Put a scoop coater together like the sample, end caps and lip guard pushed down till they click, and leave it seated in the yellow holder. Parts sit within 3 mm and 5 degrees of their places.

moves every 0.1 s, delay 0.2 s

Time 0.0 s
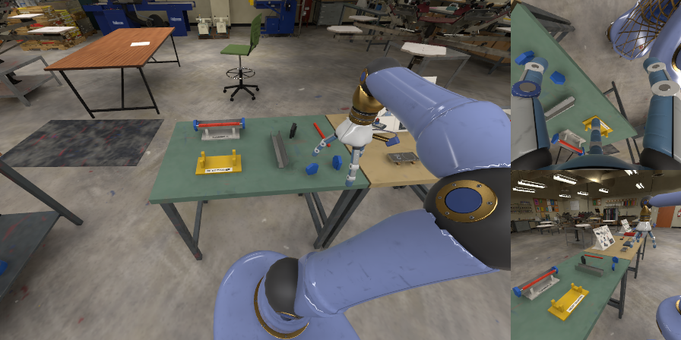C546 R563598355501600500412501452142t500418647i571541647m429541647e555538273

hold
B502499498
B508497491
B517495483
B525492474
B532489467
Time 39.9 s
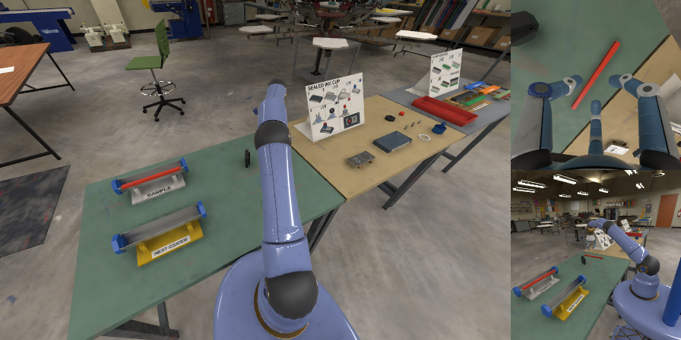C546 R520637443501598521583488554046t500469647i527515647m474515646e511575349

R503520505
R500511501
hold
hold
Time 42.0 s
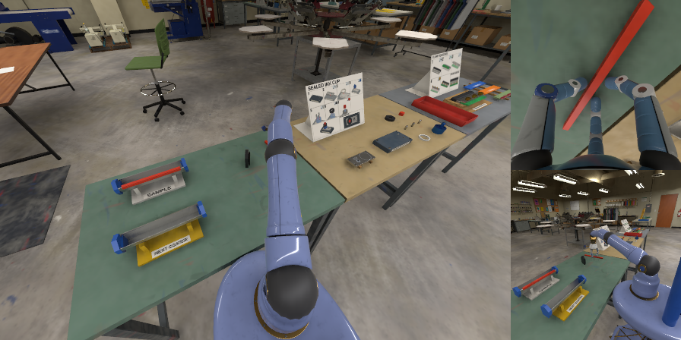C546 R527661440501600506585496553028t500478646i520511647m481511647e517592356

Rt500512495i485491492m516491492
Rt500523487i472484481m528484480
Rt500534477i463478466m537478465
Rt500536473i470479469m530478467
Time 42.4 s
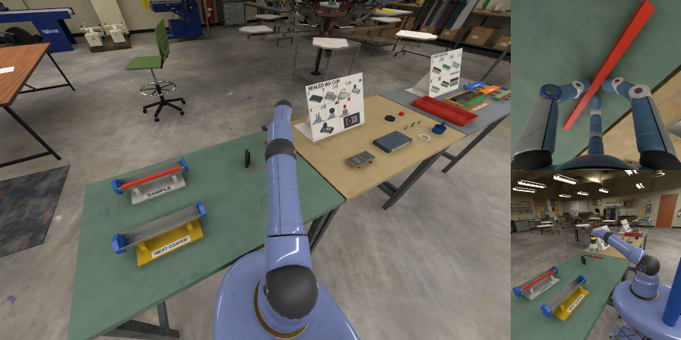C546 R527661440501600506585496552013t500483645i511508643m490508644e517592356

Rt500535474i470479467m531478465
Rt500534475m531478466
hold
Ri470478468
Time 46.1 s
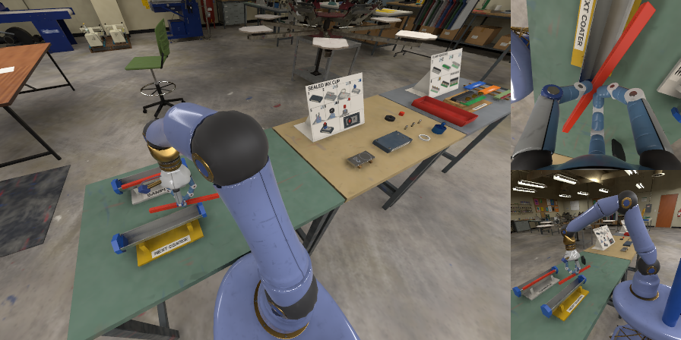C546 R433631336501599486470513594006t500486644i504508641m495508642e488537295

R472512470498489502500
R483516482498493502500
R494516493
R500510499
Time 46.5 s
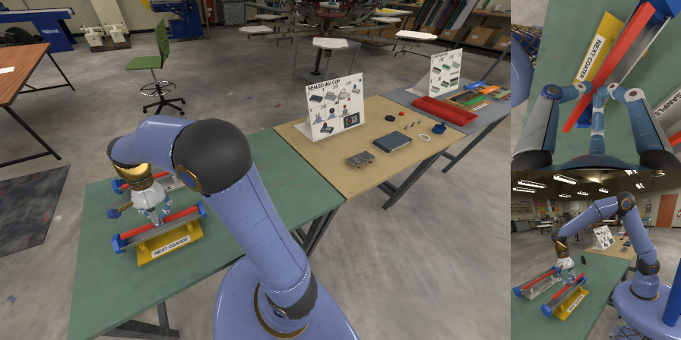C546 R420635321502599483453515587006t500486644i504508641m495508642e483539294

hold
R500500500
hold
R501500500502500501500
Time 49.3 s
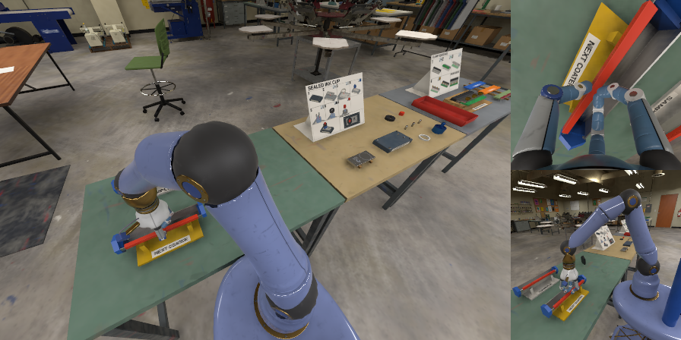C546 R421644321491600502451494587006t500486644i504508641m495508642e487536289

hold
hold
R500500500500500501500
R500503500500500502500t500526483i476482477m526481475
Rt500509496i491493494m510493494
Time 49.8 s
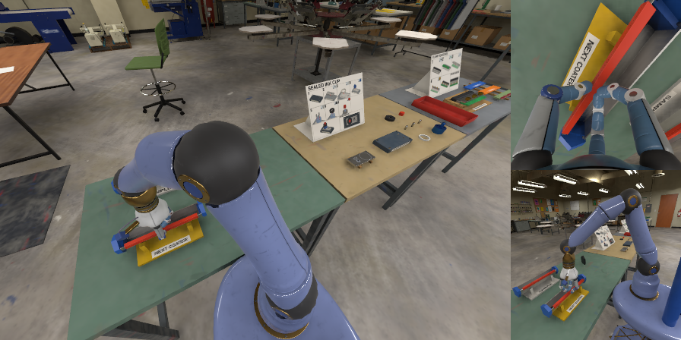C546 R420644321490600502451494587006t500486644i504508641m495508642e487536289

Rt500499500i500500501m500500501
Rt500499500i501500500m499500500
Rt500499499i501501499m499501499
Rt500499499i501501499m499501499
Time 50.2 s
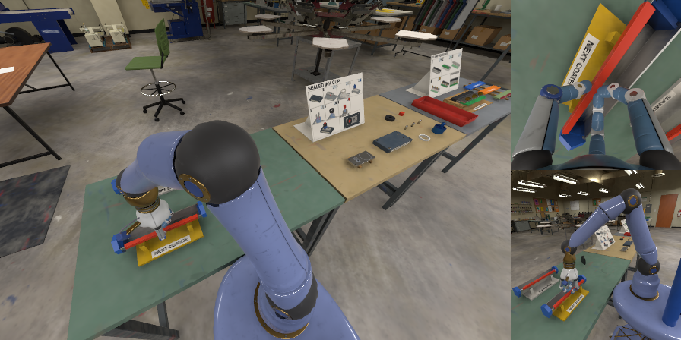C546 R420644321489599502451493587011t500483645i506509643m493509644e487536289

Rt500495500i506502501m494503500
Rt500492501i510502503m490503502
Rt500493502i512502504m489502503
Rt500497501i510502503m491501502
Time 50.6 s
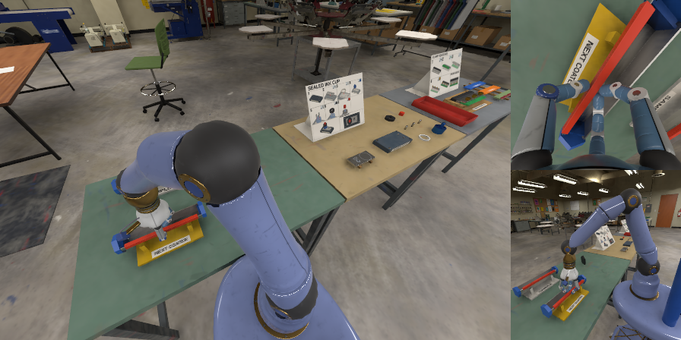C546 R420644321489599502451493587023t500476645i513511644m486512644e487536289

Rt500500501m494501502
Rt500500501i504501501
hold
hold
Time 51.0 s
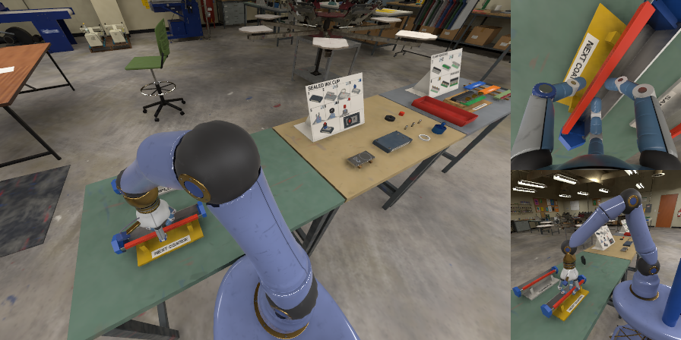C546 R420644321489599502451493587034t500475647i521513646m479513646e487536289

hold
R501488500t500495500i505503500m495503500
R501475499t500489500i510505500m490505500
R503464496500500498500t500484500i514508500m486508500
R505459492499500496500t500487500i512506500m488506500
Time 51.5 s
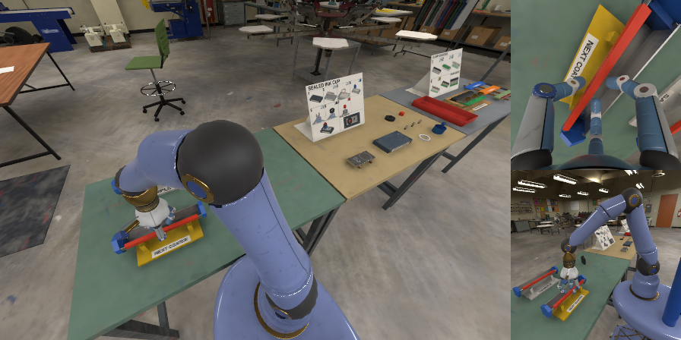C546 R421639321489599502451493587044t500470647i525515646m475515647e490534288

R508459487499500494500
R510462484499500493500
R508471486499500494500m499501500
R505482491498500495500
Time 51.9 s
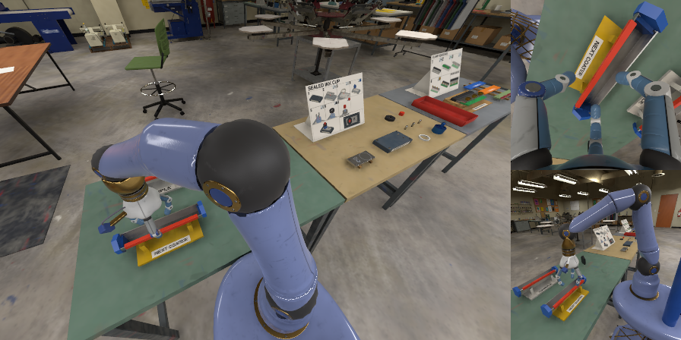C546 R424622316496600501451497587069t500457647i537521646m463521647e497532283

R502492496
hold
hold
hold
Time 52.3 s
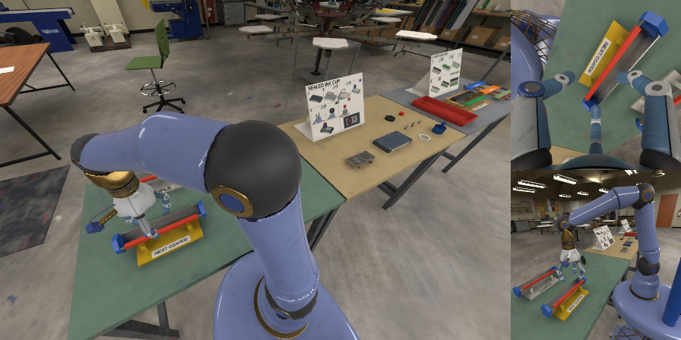C546 R425618313500600500451500587070t500457647i537521646m463521647e497531283

hold
R500499500
hold
hold
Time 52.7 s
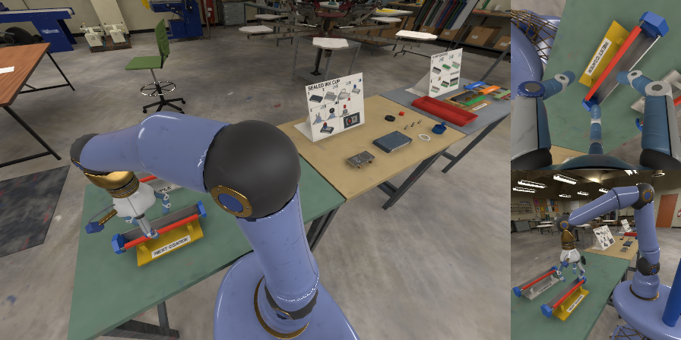C546 R425618313500600500451500587070t500457647i537521646m463521647e497532283

hold
hold
hold
hold
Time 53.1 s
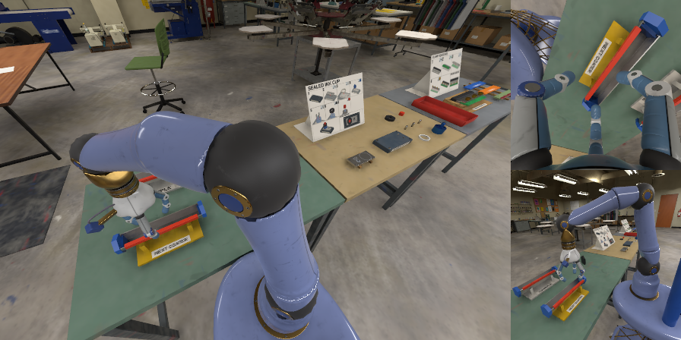C546 R425618313500600500451500587070t500457647i537521646m463521647e497532283

done
